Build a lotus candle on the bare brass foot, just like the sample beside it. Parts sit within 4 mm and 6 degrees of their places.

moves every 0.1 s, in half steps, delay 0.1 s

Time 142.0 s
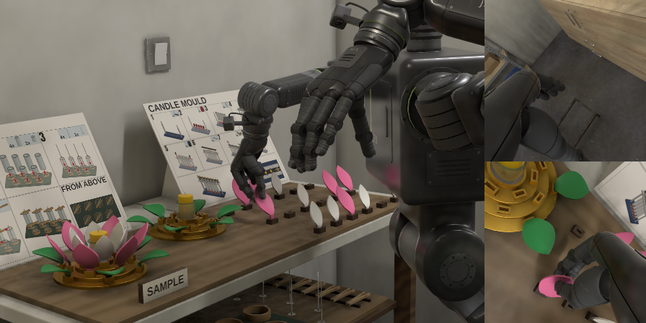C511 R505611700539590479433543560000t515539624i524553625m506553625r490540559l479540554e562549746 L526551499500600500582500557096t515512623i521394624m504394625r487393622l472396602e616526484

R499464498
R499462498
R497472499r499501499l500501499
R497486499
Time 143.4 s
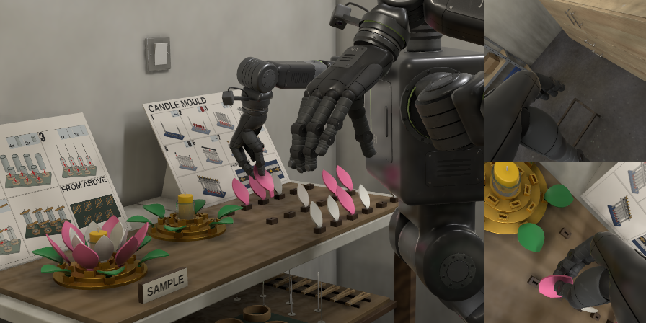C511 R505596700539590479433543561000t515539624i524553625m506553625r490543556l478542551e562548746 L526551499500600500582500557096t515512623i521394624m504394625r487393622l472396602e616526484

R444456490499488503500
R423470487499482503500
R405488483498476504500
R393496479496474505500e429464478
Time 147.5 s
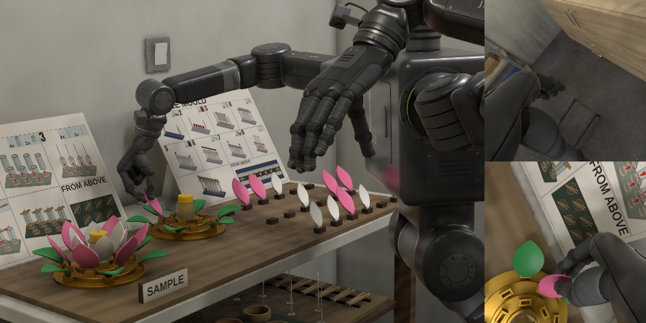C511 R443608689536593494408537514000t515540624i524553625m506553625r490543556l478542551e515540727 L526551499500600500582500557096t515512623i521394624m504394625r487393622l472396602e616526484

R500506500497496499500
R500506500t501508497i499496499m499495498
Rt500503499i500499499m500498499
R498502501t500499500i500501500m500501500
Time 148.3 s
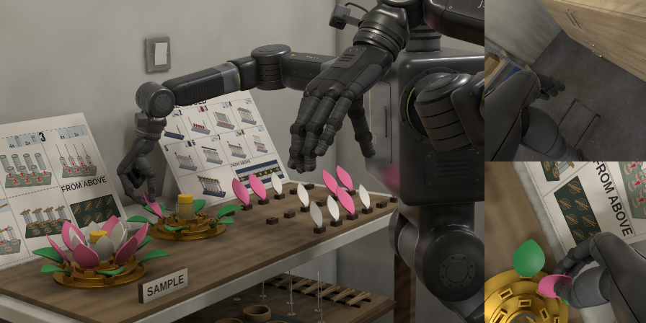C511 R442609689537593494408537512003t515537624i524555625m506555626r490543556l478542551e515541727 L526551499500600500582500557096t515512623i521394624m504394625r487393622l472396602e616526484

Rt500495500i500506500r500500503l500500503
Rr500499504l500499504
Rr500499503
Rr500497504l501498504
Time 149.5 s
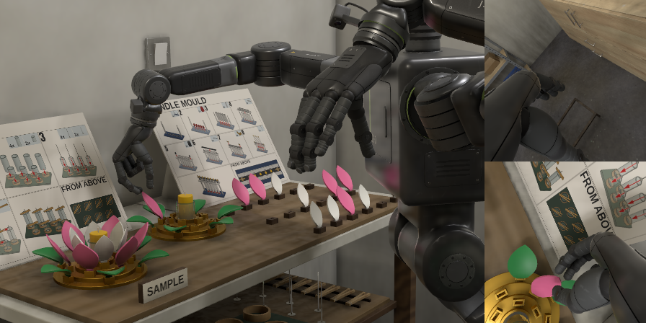C511 R440601690537593494408537512014t515532624i524562625m506561626r490540565l479539560e515539726 L526551499500600500582500557096t515512623i521394624m504394625r487393622l472396602e616526484

R544480557499518496500
R560488570499522496500
R574496580499524496500
R578500582499526496500
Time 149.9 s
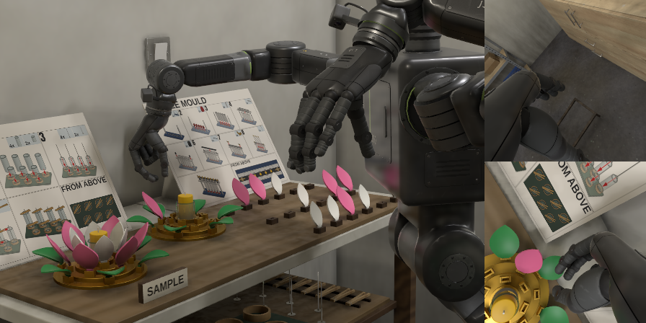C511 R450597702537592489411539524014t515532624i524562625m506561626r490540565l479539560e524538733 L526551499500600500582500557096t515512623i521394624m504394625r487393622l472396602e616526484

R580500584499526496500
R580500584499526496500
R580500584499526496500
R580502584499528496500
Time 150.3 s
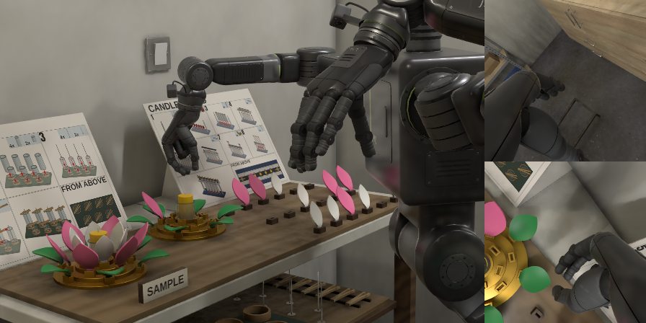C511 R467598719537591481418541540014t515532624i524562625m506561626r490540565l479539560e542542742 L526551499500600500582500557096t515512623i521394624m504394625r487393622l472396602e616526484

R575504577498526494500
R570508570498524494500
R556514553499518496500
R544522535501512497500e550518502
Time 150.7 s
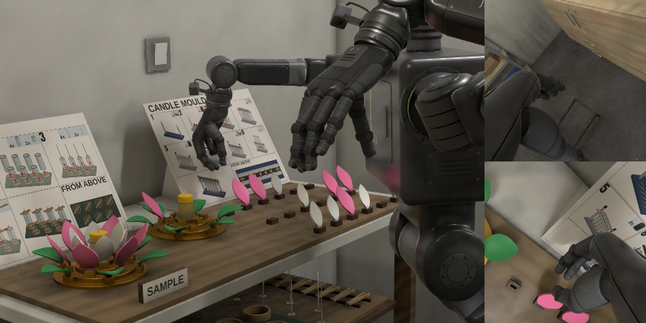C511 R482599734535590473428544554014t515532624i524562625m506561626r490540565l479539560e559547746 L526551499500600500582500557096t515512623i521394624m504394625r487393622l472396602e616526484

R527526515501506497500e532518497
R516526501499504498500
R505514497
hold
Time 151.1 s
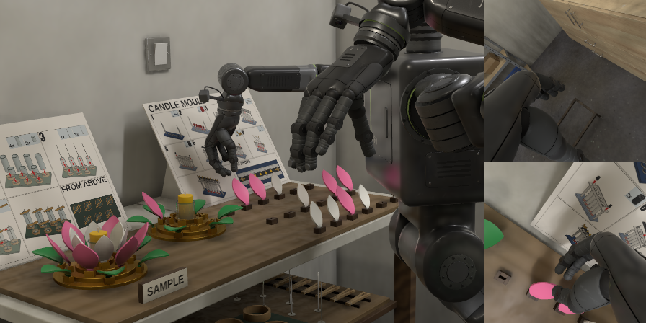C511 R488604737534589471431545557014t515532624i524562625m506561626r490540565l479539560e566550747 L526551499500600500582500557096t515512623i521394624m504394625r487393622l472396602e616526484

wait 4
R496498498
hold
hold
hold
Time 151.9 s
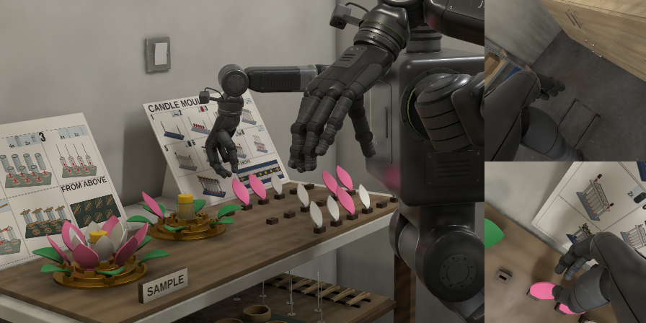C511 R488604737534589471431545557014t515532624i524562625m506561626r490540565l479539560e567550747 L526551499500600500582500557096t515512623i521394624m504394625r487393622l472396602e616526484

R501504497501500502500
R502508496
R508516494499500503500
R512520492498498504500
R513526491
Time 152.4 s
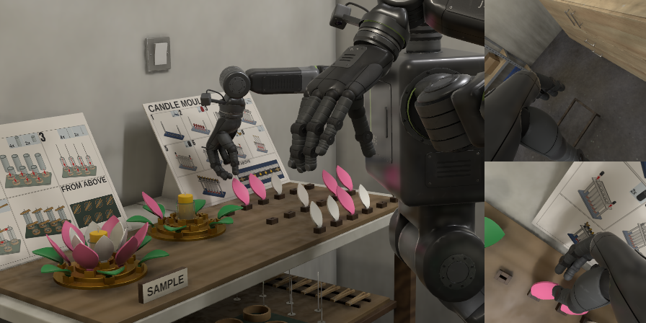C511 R489606737533590471430544557014t515532624i524562625m506561626r490540565l479539560e568551747 L526551499500600500582500557096t515512623i521394624m504394625r487393622l472396602e616526484

R510526490499500503500
R506524491
R504520492
R502512496
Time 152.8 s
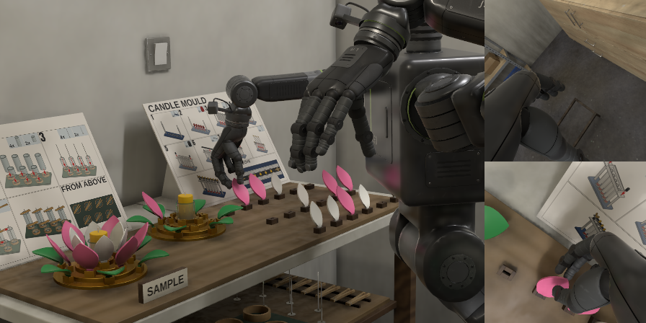C511 R491611735532590471429543556014t515532624i524562625m506561626r490540565l479539560e571551747 L526551499500600500582500557096t515512623i521394624m504394625r487393622l472396602e616526484

hold
R499498498
Rt500503500i500497500m500496499
Rt500505500i500495500m500494499
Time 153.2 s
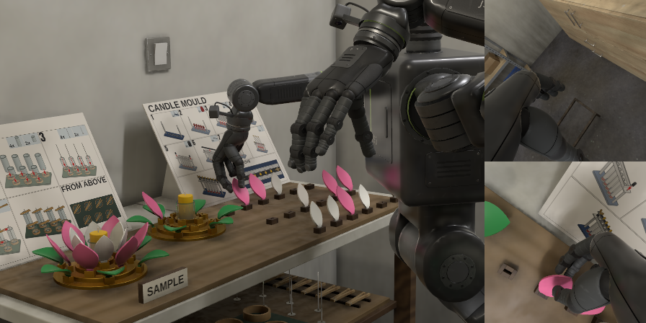C511 R492613734532590471429543556014t515532624i524562625m506561626r490540565l479539560e572551747 L526551499500600500582500557096t515512623i521394624m504394625r487393622l472396602e616526484

Ri500495500m500494500
Rt500505500i499494500m500495500
Rt500504500i499494500m500495500
Rt500504500i500494500m500496500
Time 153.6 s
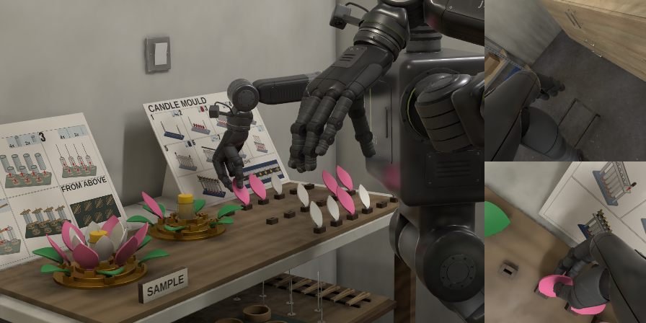C511 R492613734532590471429543556002t515538625i524555626m506554625r490540565l479539560e572551747 L526551499500600500582500557096t515512623i521394624m504394625r487393622l472396602e616526484

Rt500502499i500499499m500499499
Rt500507497i499498498m500498498r500501499l500500499
Rt501512495i498496497m499496497r500500497l501500497
hold
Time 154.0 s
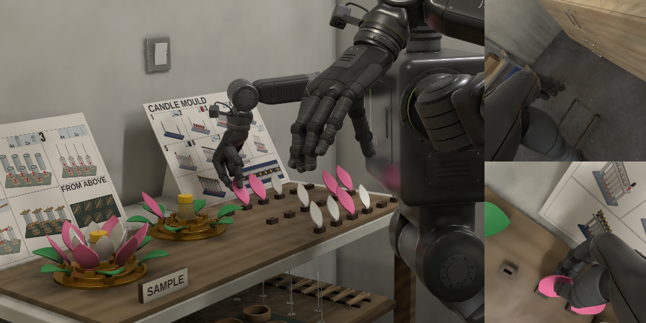C511 R492613734532590471429543556000t515539624i524553625m507553625r490540565l478539559e572551747 L526551499500600500582500557096t515512623i521394624m504394625r487393622l472396602e616526484

Rm499495497r500500497l501501497
R497496499r500500497l501501497
R497494499m500495498r500500497
R497488499t501510497r500500497l500500498
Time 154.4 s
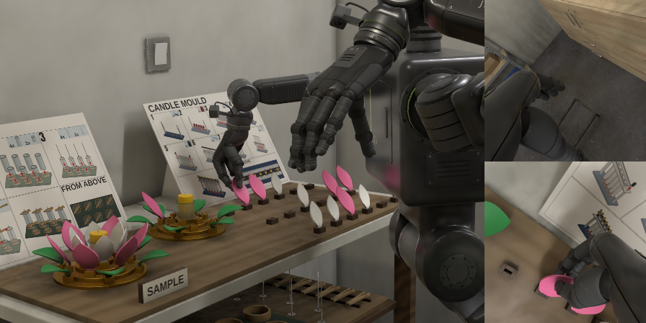C511 R492613734532590471429543556000t515540624i523553625m506553625r490540561l479540555e572551747 L526551499500600500582500557096t515512623i521394624m504394625r487393622l472396602e616526484

R497484499
R497476499r500501498l500500498
R499468498
R499456498
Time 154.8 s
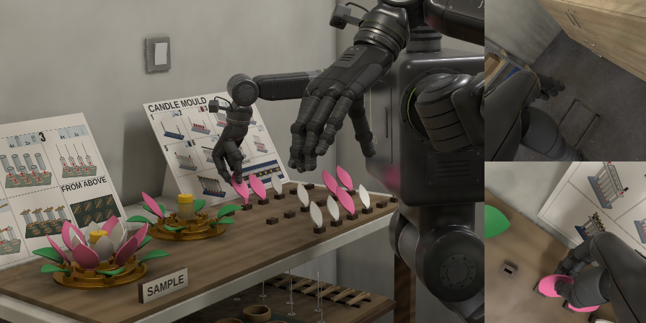C511 R492609735531590471429543556000t515540624i523553625m506553625r490540558l479540553e572551747 L526551499500600500582500557096t515512623i521394624m504394625r487393622l472396602e616526484

R500448500r499501499l500501499
R498440501
R497440499
R496448498r500501499l500501499
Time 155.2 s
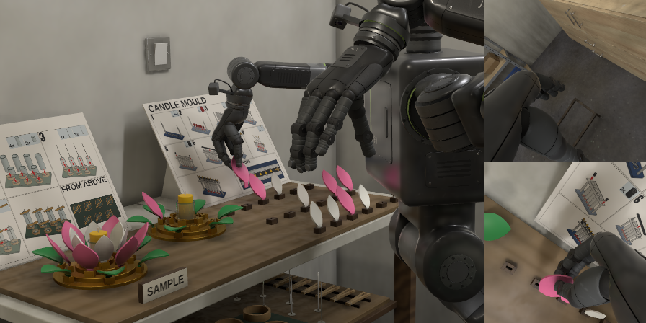C511 R492598735531590471429543556000t515540624i523553625m506553625r490541557l478541552e572551747 L526551499500600500582500557096t515512623i521394624m504394625r487393622l472396602e616526484

R496460498
R497476499
hold
R499498498
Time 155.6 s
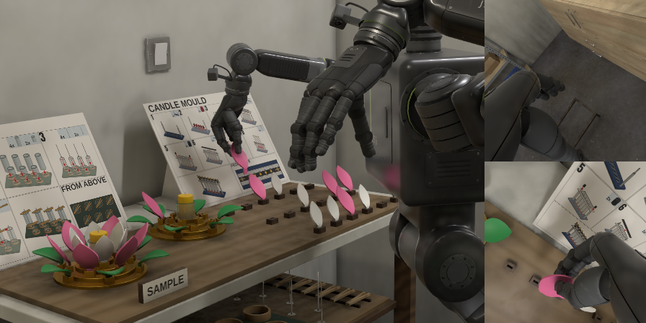C511 R492591735531590471429543556000t515540624i523553625m506553625r490542556l478542551e571551747 L526551499500600500582500557096t515512623i521394624m504394625r487393622l472396602e616526484

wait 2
R495492496500498500500
R490486492500494500500
R475482481502486499500
R458482468502476499500
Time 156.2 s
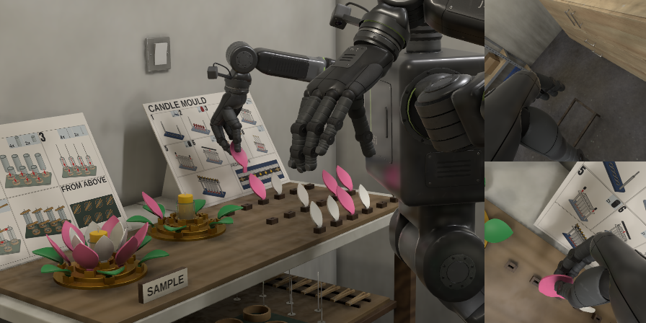C511 R491590734532590471428543555000t515540624i523553625m506553625r490542556l478542551e570550747 L526551499500600500582500557096t515512623i521394624m504394625r487393622l472396602e616526484

R437486451502462499500
R422490437501452502500
R416496424501444502500
R417498419501440502500e410464479 Le503500501
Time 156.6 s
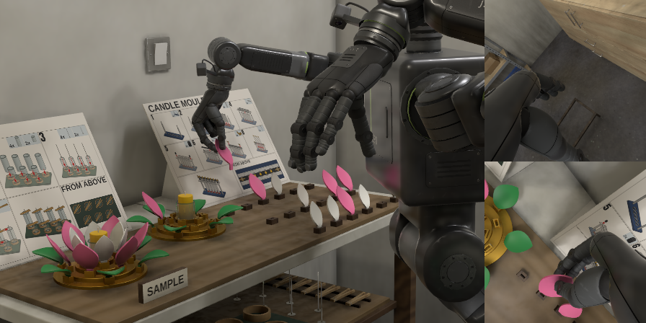C511 R480587725538590481417543536000t515540624i523553625m506553625r490542556l478542551e557546746 L526551499500600500582500557096t515512623i521394624m504394625r487393622l472396602e616526484

R423498412502438503500e410462472
R426496407502436503500
R436500401502434503500
R444500398501434504500
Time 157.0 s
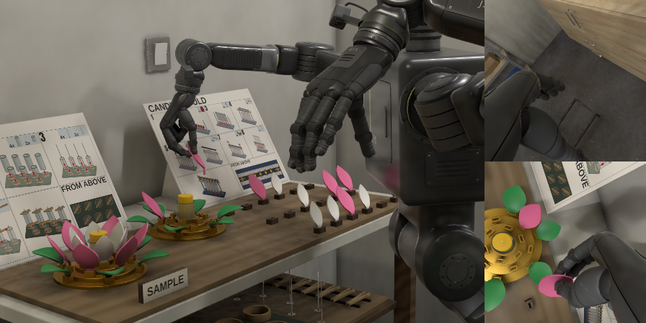C511 R464587708542591500409541497000t515540624i523553625m506553625r490542556l478542551e538539740 L526551499500600500582500557096t515512623i521394624m504394625r487393622l472396602e616526484

R453498394501434504500
R463500390499432503500
R471502391499434503500e434488451
R480508400499440503500e443488452
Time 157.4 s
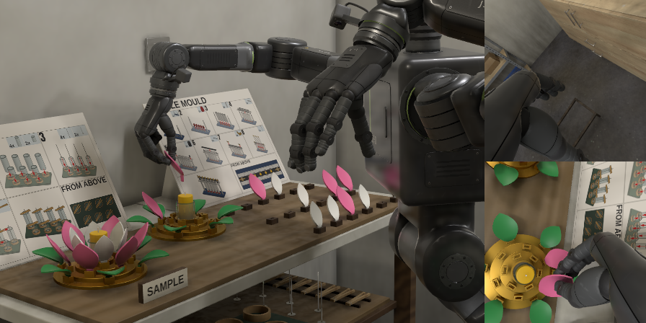C511 R454587687535592520420540455000t515540624i523553625m506553625r490542556l478542551e521536731 L526551499500600500582500557096t515512623i521394624m504394625r487393622l472396602e616526484

R486518417499452503500
R492532440499464503500
R496544466498480501500
R499554484500490500500
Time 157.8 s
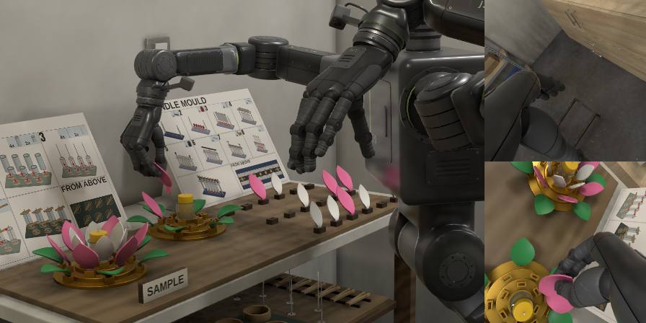C511 R450590670524592531440539430000t515540624i523553625m506553625r490542556l478542551e511535723 L526551499500600500582500557096t515512623i521394624m504394625r487393622l472396602e616526484

R499554496
R500546500
R498536501
R498524501
